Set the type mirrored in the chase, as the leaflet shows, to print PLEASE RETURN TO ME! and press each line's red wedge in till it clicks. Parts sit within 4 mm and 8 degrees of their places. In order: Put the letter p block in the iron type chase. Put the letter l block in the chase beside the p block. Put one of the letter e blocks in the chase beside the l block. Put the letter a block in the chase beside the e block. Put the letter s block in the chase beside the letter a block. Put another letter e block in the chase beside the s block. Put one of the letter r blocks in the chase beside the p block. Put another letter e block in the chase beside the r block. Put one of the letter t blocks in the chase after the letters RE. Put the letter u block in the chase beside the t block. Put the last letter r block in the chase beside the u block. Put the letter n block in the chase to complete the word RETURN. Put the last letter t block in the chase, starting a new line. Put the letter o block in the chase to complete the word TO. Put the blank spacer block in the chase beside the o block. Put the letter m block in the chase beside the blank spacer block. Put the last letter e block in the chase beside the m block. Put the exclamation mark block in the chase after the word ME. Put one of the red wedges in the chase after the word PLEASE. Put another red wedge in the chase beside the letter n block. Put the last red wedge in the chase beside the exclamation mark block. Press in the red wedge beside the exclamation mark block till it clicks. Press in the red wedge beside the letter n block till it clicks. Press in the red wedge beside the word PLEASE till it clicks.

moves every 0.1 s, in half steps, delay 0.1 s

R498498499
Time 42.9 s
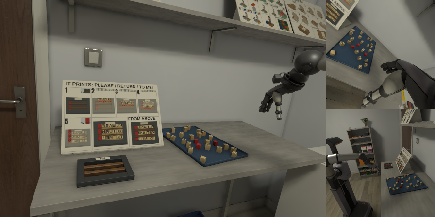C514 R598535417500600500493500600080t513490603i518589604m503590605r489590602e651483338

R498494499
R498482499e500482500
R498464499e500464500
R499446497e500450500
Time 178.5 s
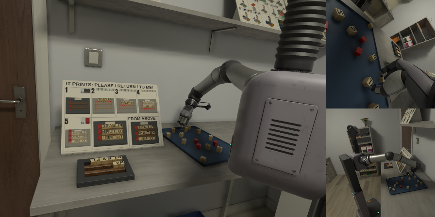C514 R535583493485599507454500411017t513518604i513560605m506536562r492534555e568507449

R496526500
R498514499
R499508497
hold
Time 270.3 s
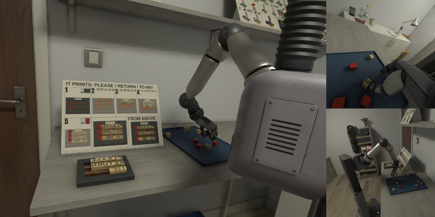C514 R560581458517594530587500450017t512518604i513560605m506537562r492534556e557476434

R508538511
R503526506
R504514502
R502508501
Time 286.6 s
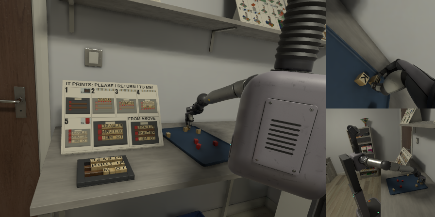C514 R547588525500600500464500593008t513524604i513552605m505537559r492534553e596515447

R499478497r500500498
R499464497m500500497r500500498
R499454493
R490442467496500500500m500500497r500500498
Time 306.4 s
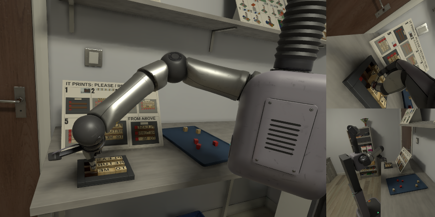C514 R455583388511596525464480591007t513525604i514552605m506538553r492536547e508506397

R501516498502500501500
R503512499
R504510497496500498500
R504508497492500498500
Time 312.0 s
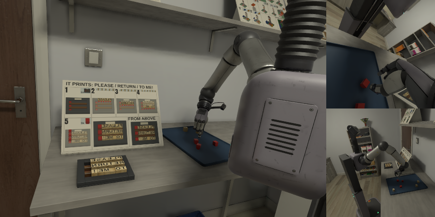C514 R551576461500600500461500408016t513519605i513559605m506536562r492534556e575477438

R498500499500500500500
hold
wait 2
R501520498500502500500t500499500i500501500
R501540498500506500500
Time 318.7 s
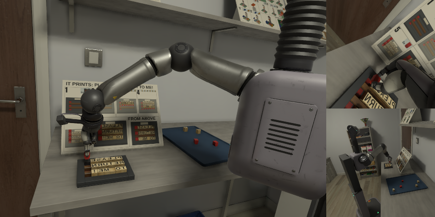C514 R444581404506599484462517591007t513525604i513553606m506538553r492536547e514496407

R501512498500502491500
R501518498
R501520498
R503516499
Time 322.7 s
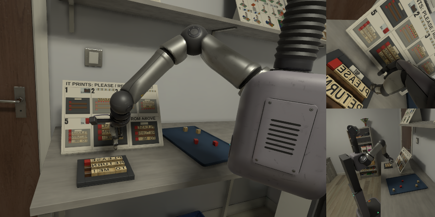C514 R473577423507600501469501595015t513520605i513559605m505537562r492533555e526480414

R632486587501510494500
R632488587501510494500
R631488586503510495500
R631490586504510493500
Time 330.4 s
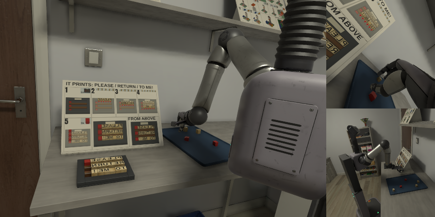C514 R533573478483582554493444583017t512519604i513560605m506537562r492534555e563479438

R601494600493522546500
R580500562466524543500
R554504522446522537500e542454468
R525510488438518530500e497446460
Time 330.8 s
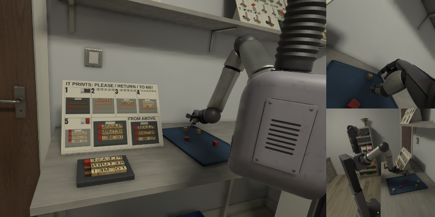C514 R546573489470585543515460590018t512518604i513560605m506537562r492534555e577476437

R507514470439514524500e477452463
R497524464447510519500e491476479
R495528468457506516500e507494495
R495522479474502511500
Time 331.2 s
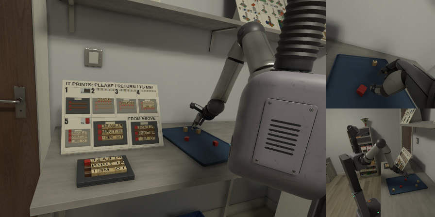C514 R546577483460590516525494597018t512518604i513560605m506537562r492534555e576471433

R497514489
hold
hold
R499498497
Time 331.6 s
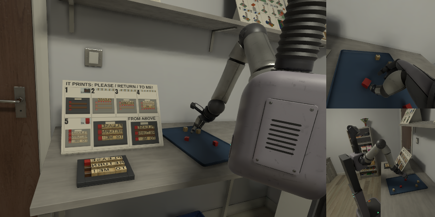C514 R546579481458590511525500597018t512518604i513560605m506537562r492534555e577472434

hold
R501496498
hold
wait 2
R495512502t500501500i500499500
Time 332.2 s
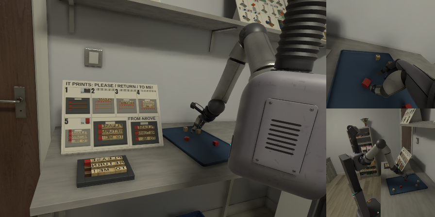C514 R546579481458590511525500597018t512518604i513560605m506537562r492534555e577471433

R489524503t500505499i500495499m500500499r500500499
R486534504t500500501i499500500m499500500r500500501
R484534505t500500501i500501500
R483532502t500498501m500500501r500500501
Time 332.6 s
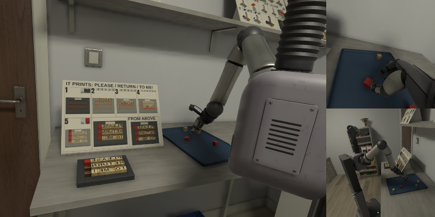C514 R544583482458590511525500597015t512520604i513558605m505537562r492533555e575476437

R484530500
R486526501
R488520501
R493514501
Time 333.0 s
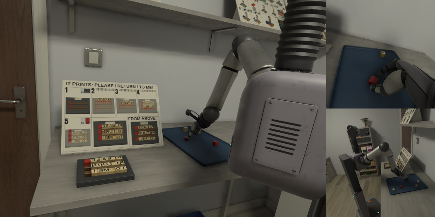C514 R541589483458590511525500597017t512519605i513560605m505537562r492533556e573481440

hold
R498502499
hold
hold
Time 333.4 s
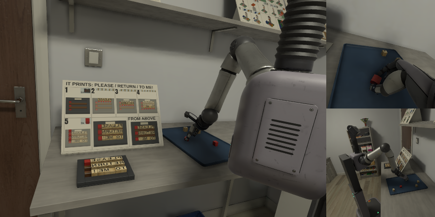C514 R541590483458590511525500597017t512519605i513560605m505537562r492533556e573482441

Rt500507499i499496500
hold
Rt500506500i500496500
Rt500504500i500495500
Rt500503500
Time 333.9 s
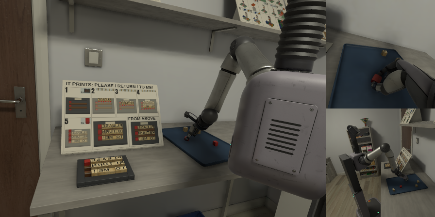C514 R541590483458590511525500597008t513525605i512556605m506537562r492533556e573482441

Rt500502500i500497500
Rt501504499i501496499r500500499
Rt501508498i502492498m500500498r500500498
Rt501511496i502489496m500500497r500500497
hold
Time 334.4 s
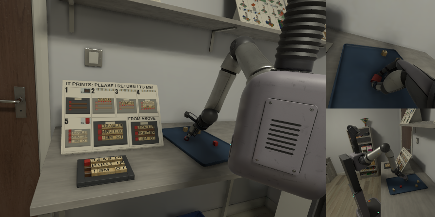C514 R541590483458590511525500597006t513526604i513554605m506537560r492534554e573482441

R499492497t501512497i501489497m500500497r500500497
R499482497t501512497m500500497
R499466497r500500498
R501450498m500500497r500500498
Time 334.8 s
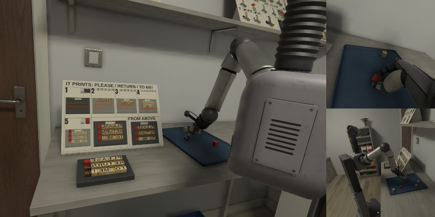C514 R541588483458590511525500597006t513527604i513555605m506537557r492534551e573479439

R503442499499492493500
R506442501499476481500t501511497m500500498r500500498
R509450505500460466500m500500498r500501498
R514462508501448455500
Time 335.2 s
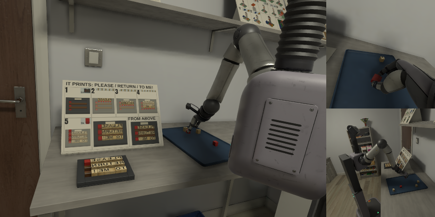C514 R542578483466594506513498599006t513527604i513555605m506537555r492534549e571470432

R516474509504442450500
R518482510507440449500m500501498r500501499
R518488510513438450500
R517492507518438450500
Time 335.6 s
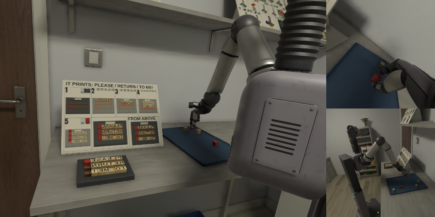C514 R546575485494600503475496597006t513527604i513555605m506538553r492535548e566467428

R513496505522438451500
R508496507526438452500r499501499
R501500503529438454500
R495502497533440456500
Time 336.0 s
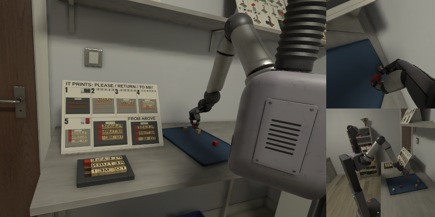C514 R549574487522595524435495576007t513527604i513555605m506538552r491536547e558467426

R487506491537440461500
R479510484541440463500
R473514479540442467500
R468516471540446472500
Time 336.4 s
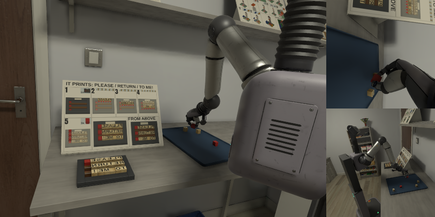C514 R545576486527579555412498547006t513527604i513555605m506538552r491536547e542473423

R467520469536454479500
R470526468534462484500
R478524474524472490500
R488518484515484494500
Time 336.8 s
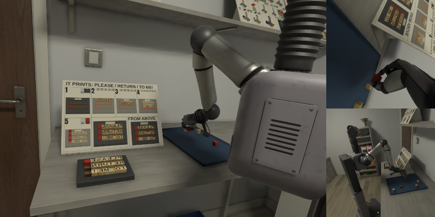C514 R540580481519565573403500526006t513527604i513555605m506538552r491536547e530483422

R495508493
hold
hold
hold
hold
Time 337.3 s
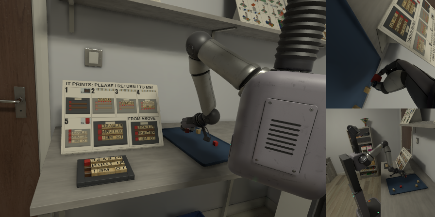C514 R539580481519564575403500524006t513527604i513555605m506538552r491536547e529485422

hold
R501516498
R501534498
R500544500
R500542500
R499532497
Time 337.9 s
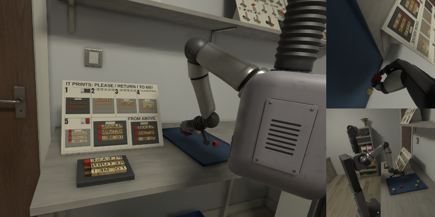C514 R540586481519564575403500525006t513527604i513555605m506538552r491536547e528491425

R500520496
R499510497
hold
hold
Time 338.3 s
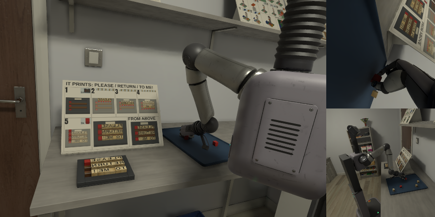C514 R539590481519564575403500525006t513527604i513555605m506538552r491536547e528494426

hold
hold
Rt500505499i501494499
Rt500501500i500499500
Rt500499500i500501500
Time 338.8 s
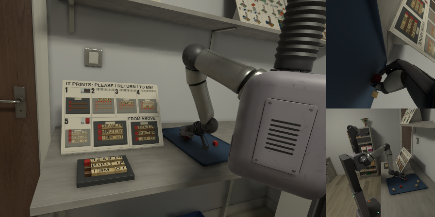C514 R539590481519564575403500525008t513526605i513555606m506538552r491536547e528494426

Rt500497500i500503500
Rt500496500i500504500
Rt500491500i500507500m500499502r500499502
Ri500505500m500499505r500499504
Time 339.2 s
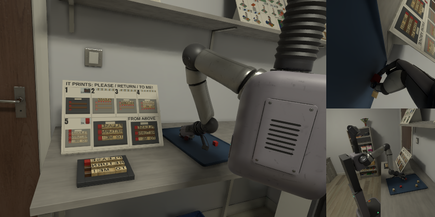C514 R539590481519564575403500525014t513522605i513559606m506538553r491536547e528494426

Rt500495500
Rm500500505r501499505
Rm499500505r501499504
Rm499500505r500499504
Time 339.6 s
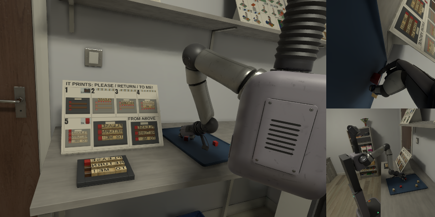C514 R539590481519564575403500525020t513517605i513563606m506537559r492534553e528494426

Rr500499503
hold
Rr500500501
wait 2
R500494496
R499488488
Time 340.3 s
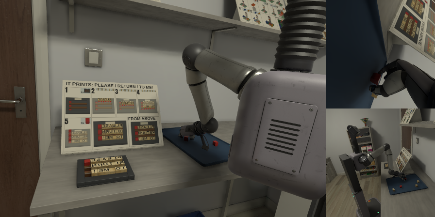C514 R539590481519564575403500525020t513517605i513563606m505537562r491534556e528494426

R495476479e502474488
R492462468
R490452463
R490452460
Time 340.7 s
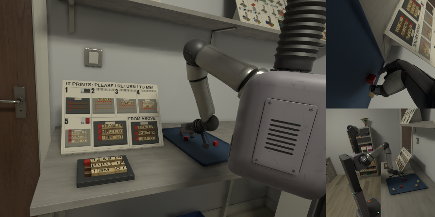C514 R538583476519564575403500525020t513517605i513563606m505537562r491534556e528488423

R492462468
R495476479
hold
hold
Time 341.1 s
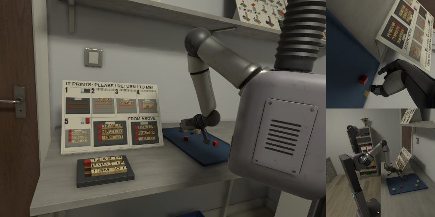C514 R537580473519564575403500525020t513517605i513563606m505537562r491534556e528483418

hold
R485472506490500501500t500502500i500498500
R470446513478500504500i500497500
R458434523462500507500
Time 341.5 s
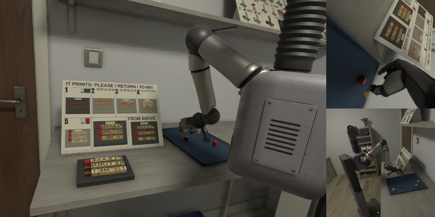C514 R535576474518568571403500524019t513518605i513562606m505537562r491534556e530477416

R456442526452500508500
R464456528447500510500
R482470524450500509500
R516492517458498511500
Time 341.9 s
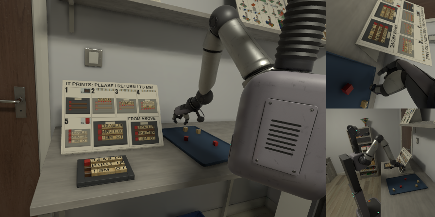C514 R528569478514587547403502524017t513518605i513560606m505537562r491534556e552464419

R544514508467496510500
R554538497480496507500e599528553
R547552493490498506500e534532539
R527542492
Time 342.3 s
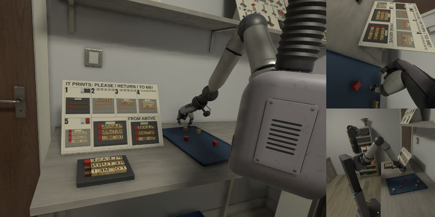C514 R536574478508594534402500522017t513518605i513560606m505537562r491534556e572467429

R512524495
R504508497
hold
hold
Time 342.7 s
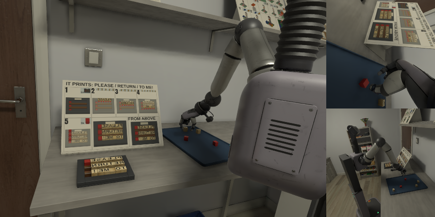C514 R538577478507594533403500522017t513518605i513560606m505537562r491534556e572469431

hold
hold
R502518501501504498500
R506538506501510498500
R507550513
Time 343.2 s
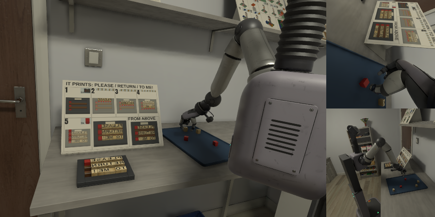C514 R538579478508594533403500524017t513518605i513560606m505537562r491534556e569470432

R506550515
R505538512
R503526506
R501514503
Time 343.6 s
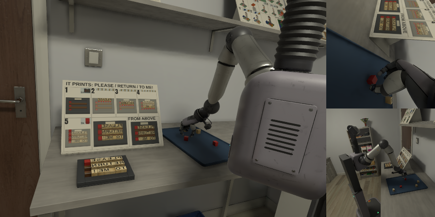C514 R539588481510594533404501527017t513518605i513560606m505537562r491534556e566476437

R500508500
hold
hold
hold
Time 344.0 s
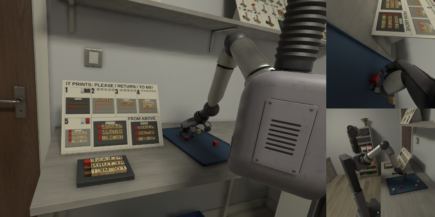C514 R539589481510594533404500527017t513518605i513560606m505537562r491534556e566478437

Rt500505500i500494500
Rt500506500
Ri500493500
Rt500505500i500493500
Rt500505500i500493500
